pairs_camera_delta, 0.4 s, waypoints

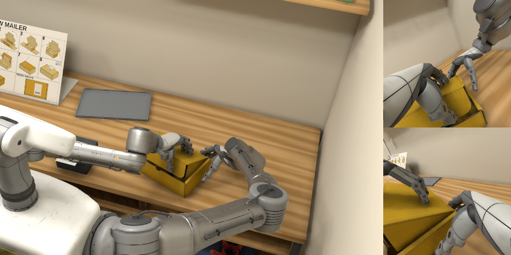R 40 140 1725, -69 54 48, 0 -67 74, 98, tips 9 -6 134, 25 109 135, 7 108 135, -12 109 131. L -37 115 1662, 23 70 68, -58 66 -48, 78, tips 11 -4 134, 25 -98 136, 7 -99 135, -11 -99 131. Base. Camera 2111, 6 -74 -67

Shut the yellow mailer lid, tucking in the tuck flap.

R: position x=+0 y=+0 z=+0 rotation rx=+0.1 ry=-0.1 rz=-0.1 grip=-1 thumb thumb_x=+0 thumb_y=+0 thumb_z=+0 index index_x=+1 index_y=-3 index_z=+1 middle middle_x=+0 middle_y=+0 middle_z=+0 ring ring_x=+0 ring_y=+0 ring_z=+0 | L: position x=-9 y=+11 z=-4 rotation rx=-3.0 ry=-1.9 rz=+1.8 grip=+2 thumb thumb_x=+0 thumb_y=+1 thumb_z=+0 index index_x=+0 index_y=-2 index_z=+0 middle middle_x=-1 middle_y=-1 middle_z=+0 ring ring_x=+0 ring_y=-2 ring_z=+0 | base forward=+0 left=+0 turn_left=+0.0
